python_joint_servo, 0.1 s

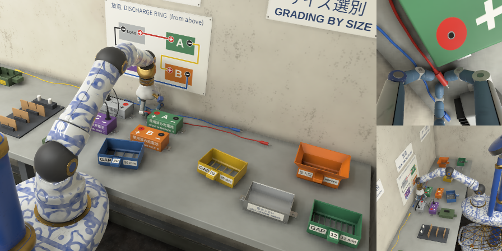R joints 0 53 9 64 -10 60 -114, 662 31 851, 7 0 -100, -55 84 -4, 22, tips 0 -19 133, 16 10 132, -17 9 133. Torso joints 473. Base. Camera -572 -617 1690, 79 30 -54, 39 -92 6
arm.servo_j([0.006, 0.922, 0.155, 1.124, -0.166, 1.045, -1.990])
arm.gripper.move(0.022)
arm.move_thumb(0.000, -0.019, 0.133)
arm.move_index(0.016, 0.010, 0.132)
arm.move_middle(-0.017, 0.009, 0.133)
torso.move(0.473)
base.move(0.000, 0.000, 0.000)

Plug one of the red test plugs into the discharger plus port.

arm.servo_j([0.006, 0.923, 0.155, 1.124, -0.166, 1.044, -1.989])
arm.gripper.move(0.012)
arm.move_thumb(0.000, -0.014, 0.133)
arm.move_index(0.012, 0.007, 0.132)
arm.move_middle(-0.012, 0.007, 0.133)
